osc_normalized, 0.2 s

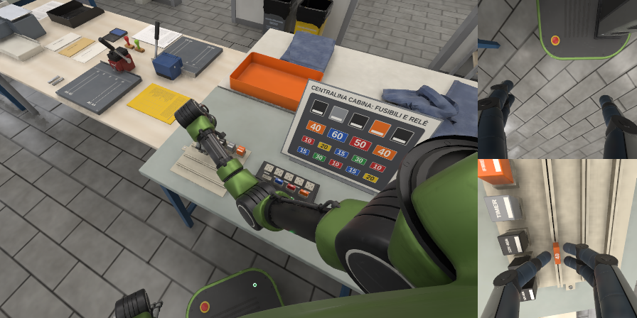R 643 -98 847, -6 6 -100, -65 76 9, 18, tips 0 -18 145, 12 17 147, -12 17 146. L 129 254 630, 4 2 -100, -99 11 -4, 126, tips 0 75 145, 12 -74 147, -12 -74 147. Base. Head -21 56. Camera 98 -25 1566, 52 -20 -83, -35 -94 0

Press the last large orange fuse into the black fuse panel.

[-0.001, 0.000, -0.006, 0.000, 0.000, 0.000, 0.71, 0.000, 0.000, 0.000, 0.000, 0.000, 0.000, 0.000, 0.000, 0.000, 0.000, 0.000, 0.000, 0.000, 0.000, 0.000, -1.00, 0.000, 0.000, 0.000, 0.000, 0.000, 0.000, 0.000, 0.000, 0.000, 0.000, 0.000, 0.000, 0.000, 0.000]
